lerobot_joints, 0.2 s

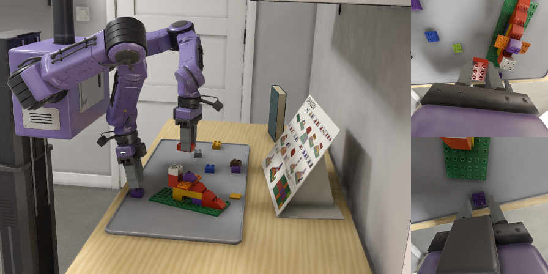R joints 121 12 47 140 -92 -60 146, 284 -65 55, 21 -1 -98, -3 -100 0, 42. L joints 108 22 71 106 77 90 40, 424 18 153, 0 1 -100, -22 -97 -1, 31. Torso joints 703. Base. Camera 688 -1427 655, -14 94 -31, 99 15 3
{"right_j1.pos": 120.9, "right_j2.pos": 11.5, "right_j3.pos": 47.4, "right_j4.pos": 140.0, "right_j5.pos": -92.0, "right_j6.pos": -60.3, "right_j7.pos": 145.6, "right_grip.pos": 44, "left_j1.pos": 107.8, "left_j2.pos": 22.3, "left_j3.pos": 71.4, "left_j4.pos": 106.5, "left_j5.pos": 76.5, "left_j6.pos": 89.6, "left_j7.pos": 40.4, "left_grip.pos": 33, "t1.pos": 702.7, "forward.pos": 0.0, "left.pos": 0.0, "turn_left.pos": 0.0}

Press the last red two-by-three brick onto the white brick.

{"right_j1.pos": 120.9, "right_j2.pos": 11.6, "right_j3.pos": 47.4, "right_j4.pos": 140.0, "right_j5.pos": -92.1, "right_j6.pos": -60.3, "right_j7.pos": 145.6, "right_grip.pos": 44, "left_j1.pos": 105.7, "left_j2.pos": 12.9, "left_j3.pos": 73.6, "left_j4.pos": 101.8, "left_j5.pos": 76.6, "left_j6.pos": 89.1, "left_j7.pos": 44.3, "left_grip.pos": 0, "t1.pos": 702.7, "forward.pos": 0.0, "left.pos": 0.0, "turn_left.pos": 0.0}
